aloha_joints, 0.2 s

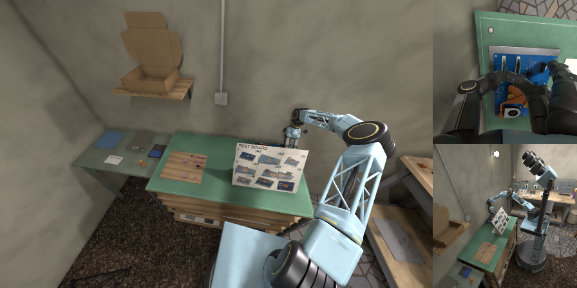R joints 29 71 46 65 -50 64 -169, 896 -112 896, -4 0 -100, -99 -11 4, 0, tips 0 -11 175, 30 94 177, 0 7 177, -30 95 176. Torso joints 591. Base. Head 15 48. Camera 16 224 1741, 65 17 -74, 26 -97 0
[0.513, 1.244, 0.800, 1.139, -0.865, 1.124, -2.946, 0.00, 0.000, -0.011, 0.175, 0.030, 0.094, 0.177, 0.000, 0.007, 0.177, -0.030, 0.095, 0.176, 0.591, 0.000, 0.000, 0.000, 0.260, 0.836]

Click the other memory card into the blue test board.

[0.512, 1.248, 0.798, 1.138, -0.866, 1.121, -2.946, 0.00, 0.000, 0.000, 0.169, 0.030, 0.094, 0.177, 0.000, -0.012, 0.168, -0.030, 0.095, 0.176, 0.591, 0.000, 0.000, 0.000, 0.260, 0.836]
